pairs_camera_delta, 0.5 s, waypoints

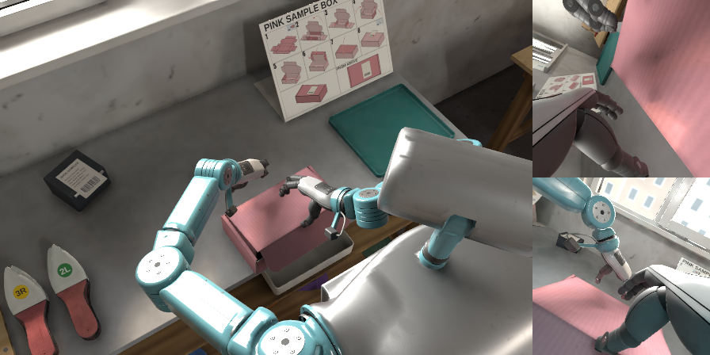R 68 70 1186, -42 45 79, -53 -83 19, 73, tips 16 1 124, 22 89 125, 4 89 125. L -54 12 1312, -17 29 94, -83 48 -29, 85, tips 15 3 124, 21 -97 125, 5 -97 125. Base. Camera 1931, 0 -57 -82

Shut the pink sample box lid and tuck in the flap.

R: position x=-20 y=-49 z=-26 rotation rx=+2.5 ry=-2.2 rz=+0.2 grip=-2 thumb thumb_x=-1 thumb_y=+3 thumb_z=-1 index index_x=+0 index_y=+0 index_z=+0 middle middle_x=+0 middle_y=+0 middle_z=+0 | L: position x=+0 y=+0 z=+0 thumb thumb_x=+0 thumb_y=+0 thumb_z=+0 index index_x=+0 index_y=+0 index_z=+0 middle middle_x=+0 middle_y=+1 middle_z=+0 | base forward=+0 left=+0 turn_left=+0.0
